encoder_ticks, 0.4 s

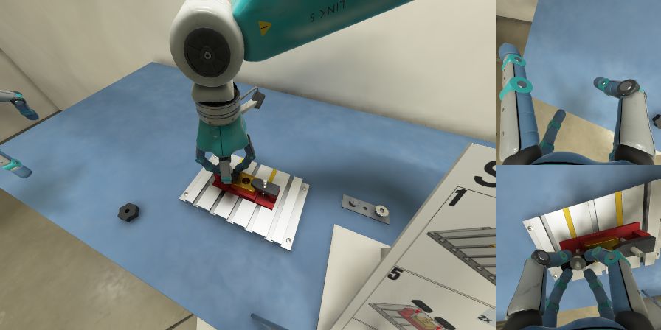R joints 72 13 -91 85 -108 71 90, 365 10 72, -1 0 -100, -100 2 1, 28, tips 0 -21 122, 21 0 123, 0 21 123, -21 0 123. L joints 70 79 -102 125 -144 55 25, 428 372 157, 48 11 -87, 45 -88 14, 61, tips 0 37 123, 92 0 112, 0 -37 123, -96 0 109. Torso joints 585. Base. Head -6 52. Camera 151 -8 352, 61 -6 -79, -10 -99 0
2866,2200,1008,3012,825,2853,3072,28,0,-21,122,21,0,123,0,21,123,-21,0,123,2847,2948,884,3466,406,2670,2330,61,0,37,123,92,0,112,0,-37,123,-96,0,109,585,0,0,2048,1981,2640

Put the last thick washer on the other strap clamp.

2878,2216,1017,3042,827,2861,3085,32,0,-23,123,23,0,123,0,24,123,-24,0,123,2847,2948,884,3466,406,2670,2331,62,0,37,123,96,0,109,0,-38,123,-96,0,109,585,0,0,2048,1980,2640
